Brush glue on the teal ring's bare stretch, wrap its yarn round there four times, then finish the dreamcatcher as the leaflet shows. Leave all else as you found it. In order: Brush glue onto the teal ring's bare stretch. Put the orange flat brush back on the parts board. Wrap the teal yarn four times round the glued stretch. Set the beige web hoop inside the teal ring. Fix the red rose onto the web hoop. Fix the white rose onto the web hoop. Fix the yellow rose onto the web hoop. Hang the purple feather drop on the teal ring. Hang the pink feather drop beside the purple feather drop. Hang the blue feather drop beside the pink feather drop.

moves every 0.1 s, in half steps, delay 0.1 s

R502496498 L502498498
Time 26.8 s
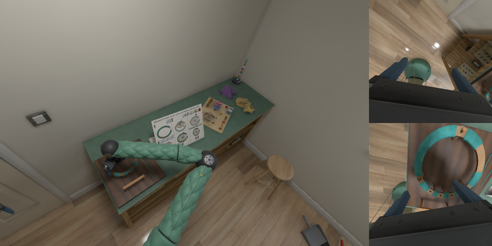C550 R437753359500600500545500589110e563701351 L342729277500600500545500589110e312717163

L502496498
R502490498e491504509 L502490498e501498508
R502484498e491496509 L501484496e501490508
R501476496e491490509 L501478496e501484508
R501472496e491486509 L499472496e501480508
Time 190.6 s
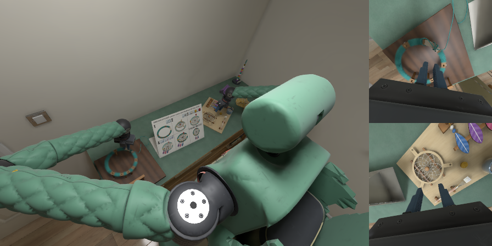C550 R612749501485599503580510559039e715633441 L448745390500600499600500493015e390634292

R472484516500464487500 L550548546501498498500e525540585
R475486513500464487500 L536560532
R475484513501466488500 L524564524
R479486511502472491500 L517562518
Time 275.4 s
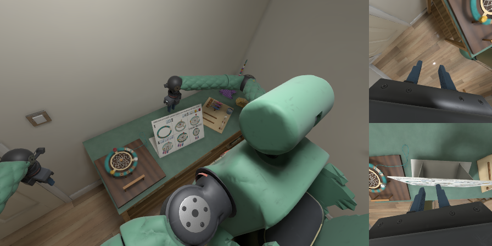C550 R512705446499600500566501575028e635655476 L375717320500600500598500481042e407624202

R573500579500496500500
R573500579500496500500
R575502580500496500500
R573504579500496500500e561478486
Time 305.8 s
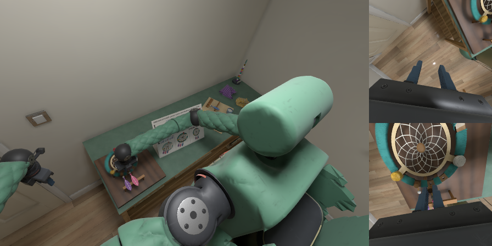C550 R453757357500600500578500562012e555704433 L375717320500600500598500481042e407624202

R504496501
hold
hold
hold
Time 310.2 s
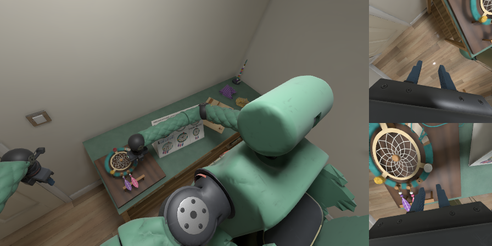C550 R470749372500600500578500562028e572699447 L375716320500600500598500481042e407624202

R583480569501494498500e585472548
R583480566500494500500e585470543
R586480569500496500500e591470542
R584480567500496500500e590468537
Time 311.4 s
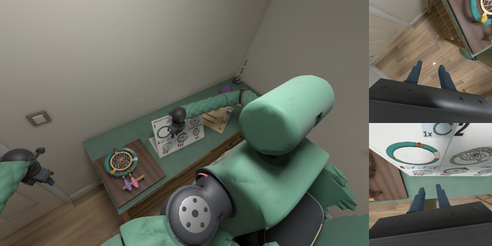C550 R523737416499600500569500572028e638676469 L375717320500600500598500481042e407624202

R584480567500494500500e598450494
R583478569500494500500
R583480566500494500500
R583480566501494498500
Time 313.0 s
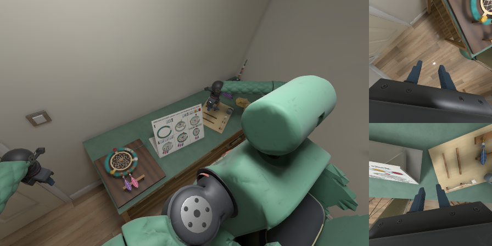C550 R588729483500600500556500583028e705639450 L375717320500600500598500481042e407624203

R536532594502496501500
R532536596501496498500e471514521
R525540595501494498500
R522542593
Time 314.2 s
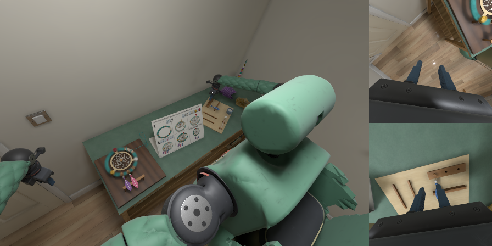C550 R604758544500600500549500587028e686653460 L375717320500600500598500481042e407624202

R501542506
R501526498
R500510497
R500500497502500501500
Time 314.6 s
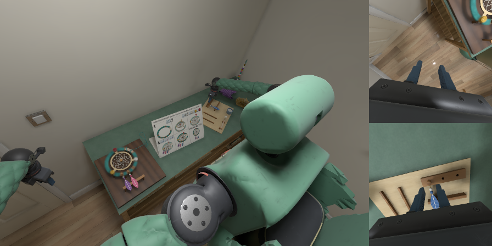C550 R605768547500600500548500588028e681657462 L375717320500600500598500481042e407624202

hold
hold
hold
hold
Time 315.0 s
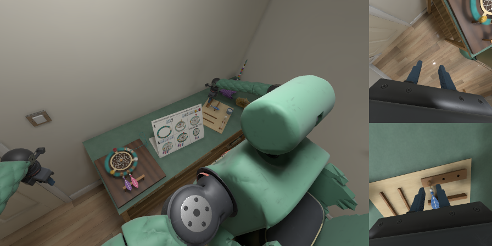C550 R605768547500600500548500588028e681657462 L375716320500600500598500481042e407624202

R501498496
hold
hold
hold
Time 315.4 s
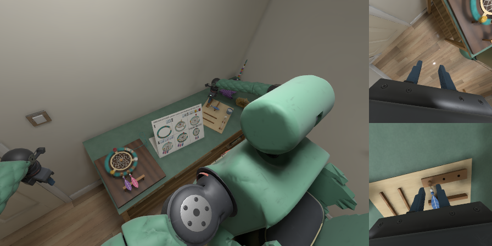C550 R605768547500600500548500588028e681657461 L375717320500600500598500481042e407624202

R499522494500496500500
R500546493500492500500
R500548493
R500534497
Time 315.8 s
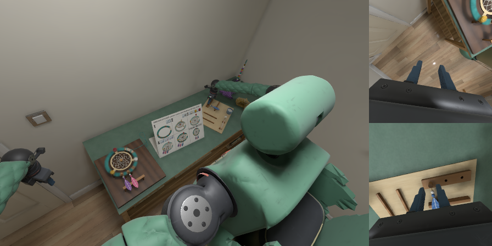C550 R605774546500600500546500589028e679660462 L375717320500600500598500481042e407624202

R501518498
hold
hold
R502496497500500500472
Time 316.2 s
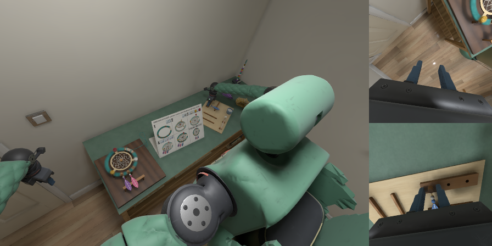C550 R605779546500600500545500589028e678662462 L375717320500600500598500481042e407624202

R501496498
hold
hold
hold
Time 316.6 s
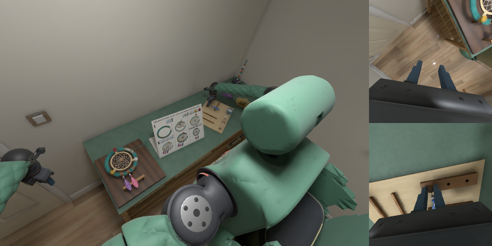C550 R605778546500600500545500589013e678662462 L375717320500600500598500481042e407624202

hold
hold
hold
R501484498
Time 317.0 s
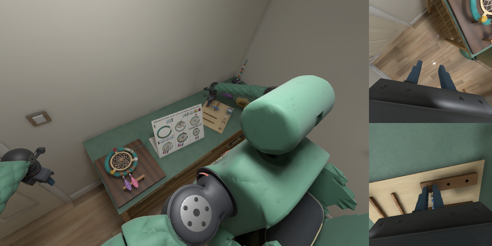C550 R605778546500600500545500589012e678662462 L375717320500600500598500481042e407624202

R501468498
R501446498
R500428493e510470503
R497414475
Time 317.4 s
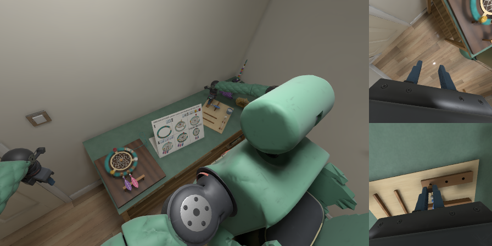C550 R605772546500600500545500589012e680659461 L375717320500600500598500481042e407624202

R493410454
R488422430500502500500
R484436412500504500500
R482446403499504502500
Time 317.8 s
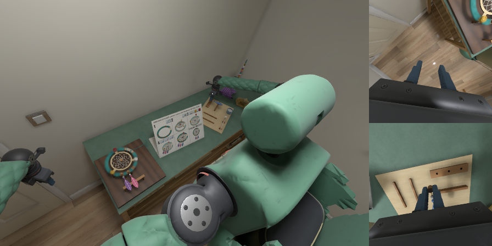C550 R603754537500600501546499589012e690649458 L375717320500600500598500481042e407624202

R481448400497504500500
R481448400497506500500
R480450401
R480450399497504500500
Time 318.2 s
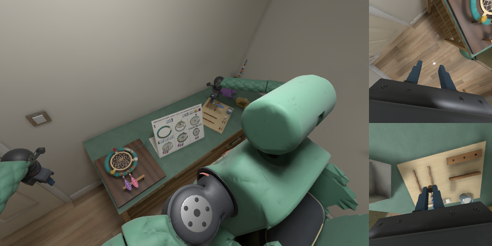C550 R599743516500600501549499587012e700643453 L375717320500600500598500481042e407624202

R477452399498504499500
R471454400500504500500
R464460402499506502500e498490503
R459466403497506500500
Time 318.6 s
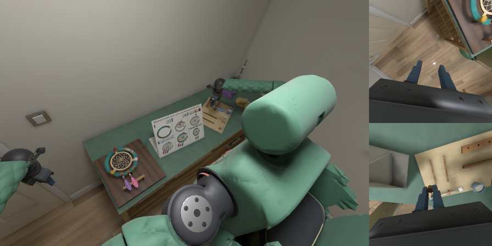C550 R594733494500600501551499586012e706639449 L375717320500600500598500481042e407624203

R452470402498506499500
R446480406500506500500
R440486408499504502500
R434492412499504502500
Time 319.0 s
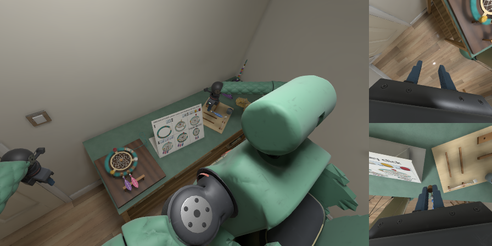C550 R583727474500600501555499583012e703639451 L375717320500600500598500481042e407624203

R432496415498506499500
R427502418500506500500e424542543
R423506426499506502500
R421510429499506502500
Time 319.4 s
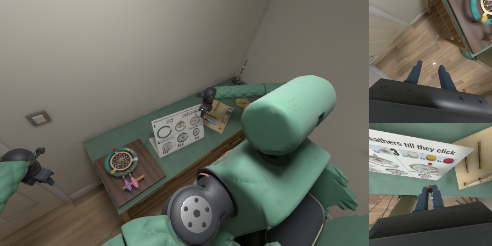C550 R568726455500600501559499581012e692647458 L375717320500600500598500481042e407624203

R418516427499506502500
R419516428500506500500
R420516431500506500500e390552531
R421514432500506500500
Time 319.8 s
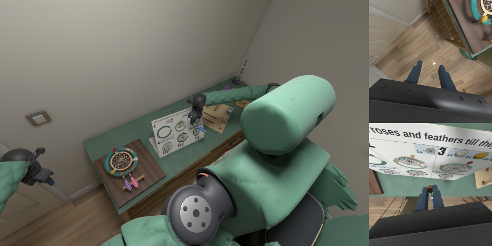C550 R549730439500600500563500578012e672659465 L375717320500600500598500481042e407624203

R418514429499506502500
R418516429499506502500
R418516429502506501500
R418516429502506501500e378548502
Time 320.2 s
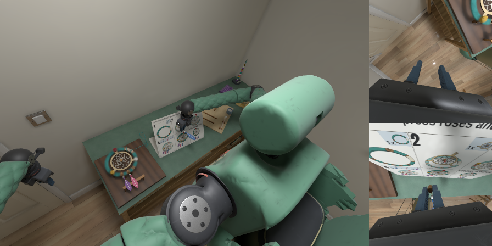C550 R531733424500600500566500575012e649670469 L375717320500600500598500481042e407624202

R421514432499506502500
R420514431499504502500
R420516431500504500500
R418514429500506500500e379540477
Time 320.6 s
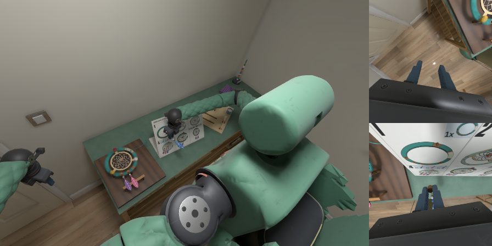C550 R512737409500600500569500572012e624681468 L375717320500600500598500481042e407624202

R420514431500506503500e387534473
R418514429500506503500e386536465
R421514432500506500500e389536460
R420514433500506500500e393532455
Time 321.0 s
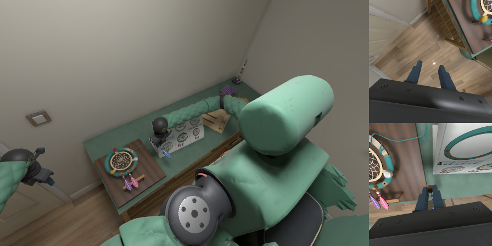C550 R494741393500600500572500569012e599689462 L375717320500600500598500481042e407624202

R420514431500506503500e395528452
R420514431500506503500e398524449
R423514433499506502500e402522444
R429514438499506502500
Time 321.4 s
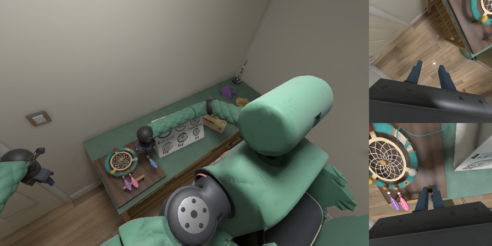C550 R475745378500600500576500565012e577696452 L375717320500600500598500481042e407624202

R440518446
R455520460502502501500
R473520476502502501500
R489526489499502502500
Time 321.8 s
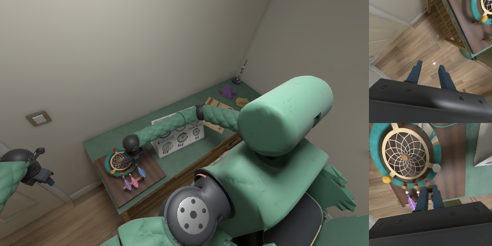C550 R461750367500600500578499563012e562700442 L375717320500600500598500481042e407624202

R498530496
R503524500
R503514500
R503504500
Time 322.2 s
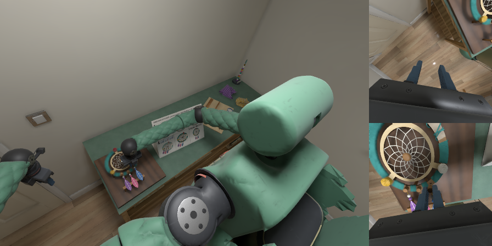C550 R459756365500600500578500562012e562703439 L375717320500600500598500481042e407624202

hold
hold
hold
hold
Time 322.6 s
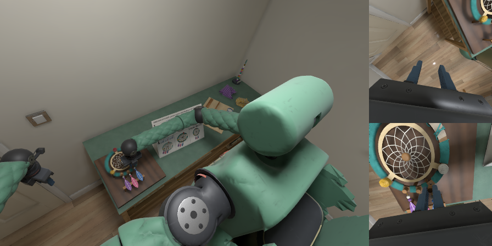C550 R459757365500600500578500562012e562703439 L375717320500600500598500481042e407624202

hold
hold
R504498501
hold
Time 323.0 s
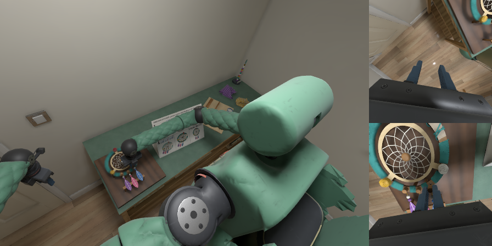C550 R459757365500600500578500562012e562703439 L375717320500600500598500481042e407624202

hold
R503496500
hold
hold
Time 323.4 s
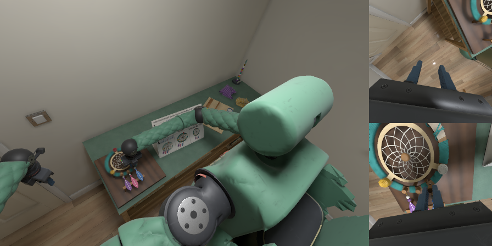C550 R459757365500600500578500562012e562703439 L375717320500600500598500481042e407624202

hold
hold
hold
hold
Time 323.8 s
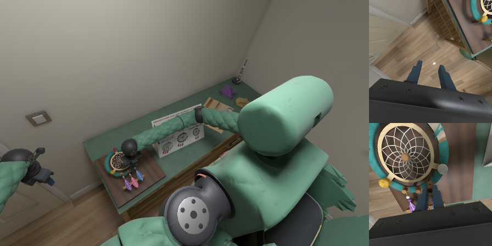C550 R459757365500600500578500562012e562703439 L375717320500600500598500481042e407624202

R504512498500502500500e489500494
R504526495
R502526497500502500500
R501518498
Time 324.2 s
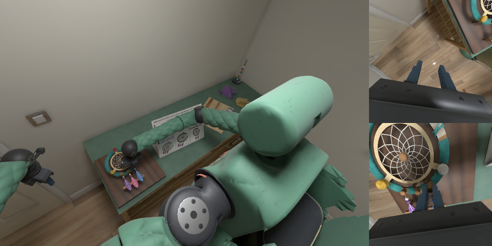C550 R459760365500600500579500562012e562703439 L375717320500600500598500481042e407624202

R503516500
R503512500
R503508500
R503506500
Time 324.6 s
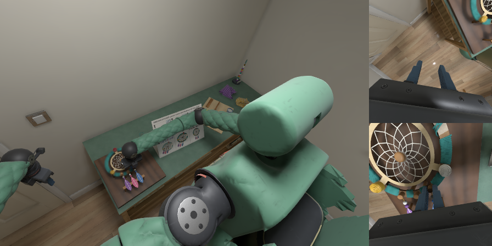C550 R459763365500600500579500561012e563705438 L375717320500600500598500481042e407624202

hold
hold
R503500500
R503496500
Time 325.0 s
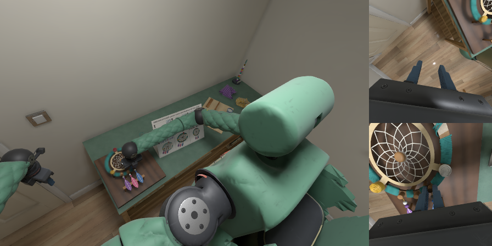C550 R459763365500600500579500561012e563705438 L375717320500600500598500481042e407624203

hold
hold
hold
hold
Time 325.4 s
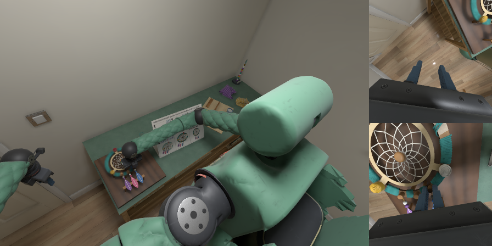C550 R459763365500600500579500561012e563705438 L375717320500600500598500481042e407624202

hold
R503496500500500500516
hold
R503498500
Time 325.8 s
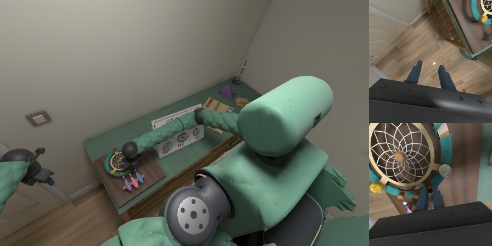C550 R459763365500600500579500561012e563705438 L375717320500600500598500481042e407624202

hold
hold
hold
hold
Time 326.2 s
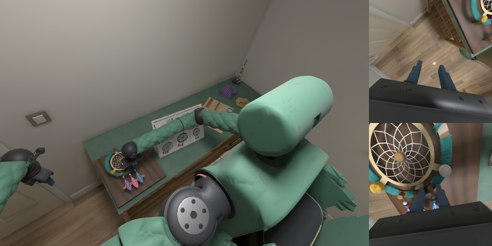C550 R459763365500600500579500561028e563705438 L375717320500600500598500481042e407624202

hold
R503466500
R504432498
R510412500e482466517
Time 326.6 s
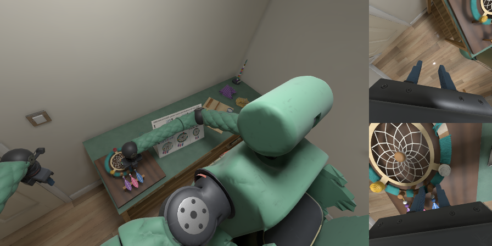C550 R459761365500600500579500561028e563704438 L375717320500600500598500481042e407624202

R522410501
R548420504
R575442505
R591454510
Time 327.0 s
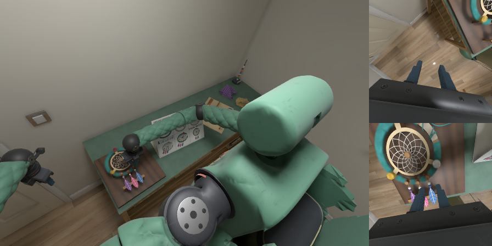C550 R464743365500600500579500561028e564698443 L375717320500600500598500481042e407624202

R595462510e553490533
R598464507
R595464508e553484533
R595466508e545454547
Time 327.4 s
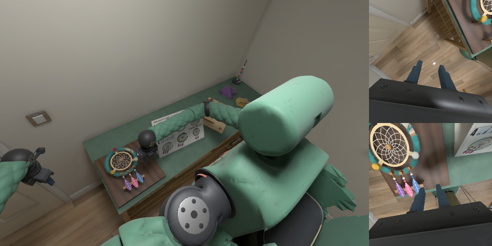C550 R484734367500600500579500561028e577697451 L375717320500600500598500481042e407624202

R591468507e543450546
R579470505e542470530
R560478504
R536488502
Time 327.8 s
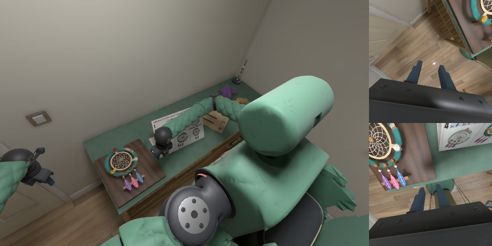C550 R502727369500600500579500561028e588689460 L375717320500600500598500481042e407624202

hold
R503498500
hold
hold
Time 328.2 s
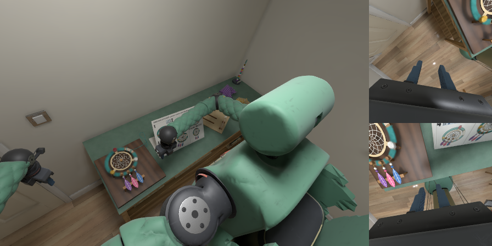C550 R507726369500600500579500561028e591689461 L375717320500600500598500481042e407624202

hold
hold
hold
hold
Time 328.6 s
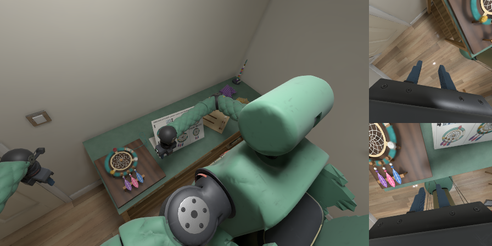C550 R506726369500600500579500561028e591688461 L375717320500600500598500481042e407624202

hold
hold
hold
hold
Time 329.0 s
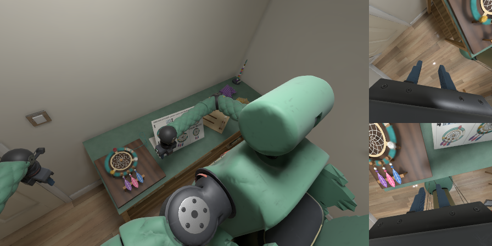C550 R506726369500600500579500561028e591688461 L375717320500600500598500481042e407624202

hold
hold
hold
hold
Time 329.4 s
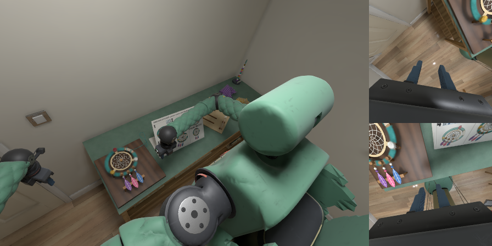C550 R506726369500600500579500561028e591688461 L375717320500600500598500481042e407624202

hold
